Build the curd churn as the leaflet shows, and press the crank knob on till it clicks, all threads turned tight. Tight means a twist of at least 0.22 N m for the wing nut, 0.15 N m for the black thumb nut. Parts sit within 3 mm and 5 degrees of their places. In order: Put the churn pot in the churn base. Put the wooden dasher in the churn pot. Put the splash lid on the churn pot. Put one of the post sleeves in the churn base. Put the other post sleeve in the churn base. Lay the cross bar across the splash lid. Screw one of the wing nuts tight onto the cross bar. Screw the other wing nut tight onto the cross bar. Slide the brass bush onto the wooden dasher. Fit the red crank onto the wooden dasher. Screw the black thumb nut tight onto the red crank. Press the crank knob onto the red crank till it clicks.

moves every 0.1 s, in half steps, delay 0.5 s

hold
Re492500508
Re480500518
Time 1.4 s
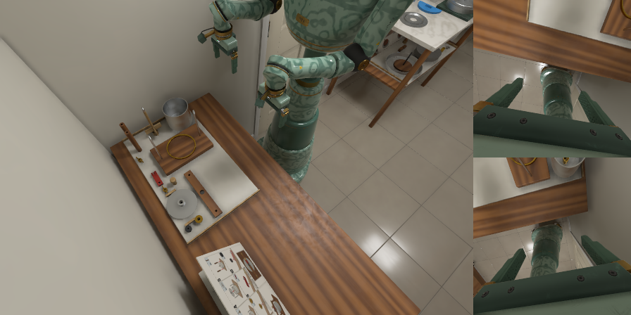C561 R485671456500600500440500580110e532637508 L528683397499600500440500580110e597637421

Re473500523
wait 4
B502503500
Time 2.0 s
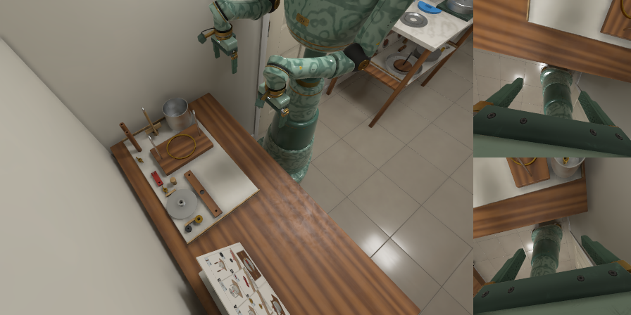C561 R485671456500600500440500580110e530637510 L528683397499600500440500580110e597637420

B506510500
B510519500
B515527500
R504498491 B520535501
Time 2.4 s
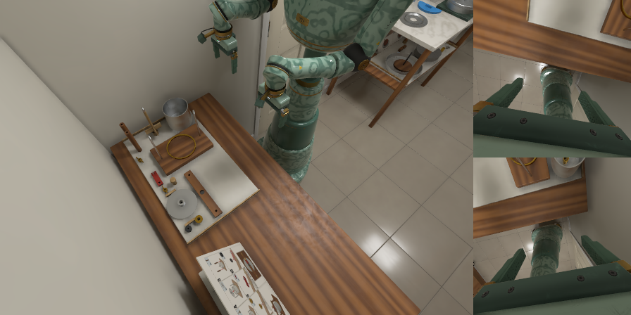C561 R485671456500600500440500580110e528637512 L528683397499600500440500580110e597637420

B523541501
B525545500
B527548500
B528548501
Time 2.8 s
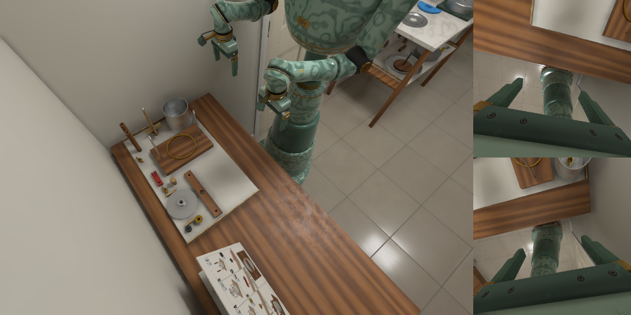C561 R485671452500600499440501580110e529637507 L529683393500600499440500580110e598637415

B528548501
B525546500
L501498503 B523542500
B520535501
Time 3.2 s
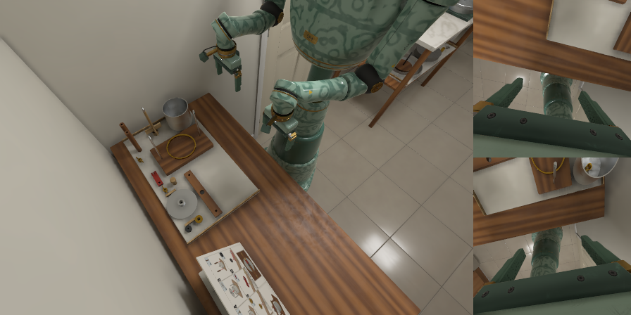C561 R488671431500600499439500580110e532637486 L532683372499600500440500580110e600637395

B516528501
B511519500
B506511500
hold
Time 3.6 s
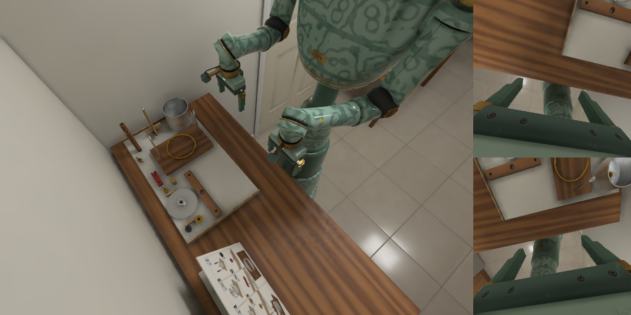C561 R492671404500600500439500579110e535637462 L535683344500600500440500580110e604637371

hold
hold
hold
hold
